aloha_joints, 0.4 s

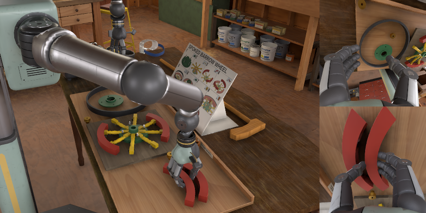R joints 88 63 -120 103 -59 -9 -52, 447 -389 802, 1 -2 -100, -100 0 -1, 23, tips 0 -25 145, 23 20 147, 0 16 147, -23 20 146. L joints 118 66 -133 97 -69 23 -148, 476 409 958, -7 -23 -97, 6 -97 23, 64, tips 0 42 145, 23 -39 147, 0 -39 147, -23 -39 147. Torso joints 768. Base. Camera 20 -1168 1587, 34 80 -49, 92 -40 0
[2.067, 1.147, -2.319, 1.698, -1.205, 0.397, -2.578, 0.51, 0.000, 0.042, 0.145, 0.023, -0.039, 0.147, 0.000, -0.039, 0.147, -0.023, -0.039, 0.147, 1.538, 1.095, -2.098, 1.793, -1.030, -0.151, -0.904, 0.18, 0.000, -0.025, 0.145, 0.023, 0.020, 0.147, 0.000, 0.016, 0.147, -0.023, 0.020, 0.146, 0.768, 0.000, 0.000, 0.000]

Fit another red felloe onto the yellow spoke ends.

[2.064, 1.148, -2.320, 1.698, -1.201, 0.395, -2.578, 0.51, 0.000, 0.042, 0.145, 0.023, -0.039, 0.147, 0.000, -0.039, 0.147, -0.023, -0.039, 0.147, 1.589, 1.119, -2.082, 1.845, -1.094, -0.140, -0.854, 0.06, 0.000, 0.002, 0.133, 0.023, 0.007, 0.142, 0.000, 0.003, 0.141, -0.023, 0.007, 0.142, 0.770, 0.000, 0.000, 0.000]
